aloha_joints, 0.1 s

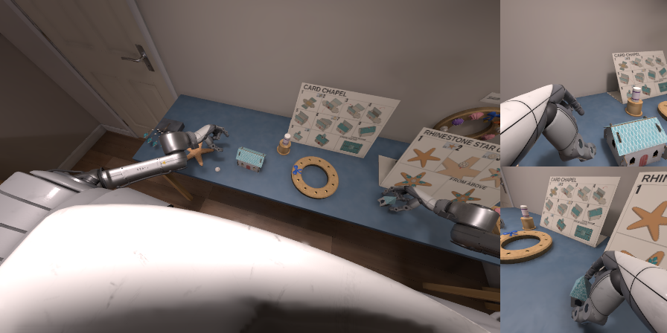R joints 41 71 -105 67 26 37 80, 523 -494 41, -15 45 -88, 95 31 0, 33, tips 13 17 134, 16 85 136, 7 48 80, -11 43 71. L joints -2 58 -37 111 8 -13 78, 530 288 136, 22 -56 -80, -97 -2 -25, 38, tips 12 -13 134, 16 -88 135, 7 -47 80, -11 -43 72. Torso joints 884. Base. Head 18 61. Camera 116 20 764, 46 15 -88, 32 -95 0
[-0.030, 1.018, -0.652, 1.935, 0.148, -0.234, 1.362, 0.37, 0.012, -0.013, 0.134, 0.016, -0.088, 0.135, 0.007, -0.047, 0.080, -0.011, -0.043, 0.072, 0.712, 1.236, -1.831, 1.166, 0.452, 0.645, 1.400, 0.32, 0.013, 0.017, 0.134, 0.016, 0.085, 0.136, 0.007, 0.048, 0.080, -0.011, 0.043, 0.071, 0.884, 0.000, 0.000, 0.000, 0.321, 1.065]

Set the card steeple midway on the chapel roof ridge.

[-0.122, 0.940, -0.546, 1.899, 0.046, -0.159, 1.301, 0.37, 0.013, -0.014, 0.134, 0.016, -0.088, 0.135, 0.007, -0.047, 0.080, -0.011, -0.043, 0.072, 0.714, 1.232, -1.834, 1.159, 0.451, 0.647, 1.404, 0.32, 0.013, 0.017, 0.134, 0.016, 0.085, 0.136, 0.007, 0.047, 0.079, -0.011, 0.043, 0.071, 0.884, 0.000, 0.000, 0.001, 0.319, 1.064]
